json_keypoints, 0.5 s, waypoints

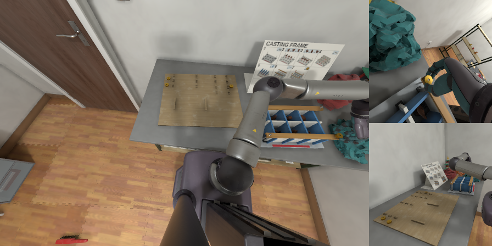R 316 -544 121, 2 0 -100, -80 -60 -1, 20, tips 15 29 124, 24 64 125, 6 64 125, -10 43 56, -22 42 51. Base. Camera 4 161 671, 44 6 -90, 14 -99 0
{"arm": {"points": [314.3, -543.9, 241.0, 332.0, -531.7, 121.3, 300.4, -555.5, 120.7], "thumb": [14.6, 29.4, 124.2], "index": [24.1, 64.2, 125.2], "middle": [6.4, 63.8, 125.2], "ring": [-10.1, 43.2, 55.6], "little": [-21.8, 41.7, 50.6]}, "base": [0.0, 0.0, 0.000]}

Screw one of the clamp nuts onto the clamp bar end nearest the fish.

{"arm": {"points": [314.7, -543.6, 240.7, 337.0, -534.1, 120.8, 292.6, -552.7, 120.7], "thumb": [14.6, 23.8, 124.4], "index": [24.2, 70.1, 125.4], "middle": [6.4, 69.6, 125.4], "ring": [-10.2, 43.5, 55.4], "little": [-21.4, 41.7, 50.6]}, "base": [0.1, 0.0, 0.000]}
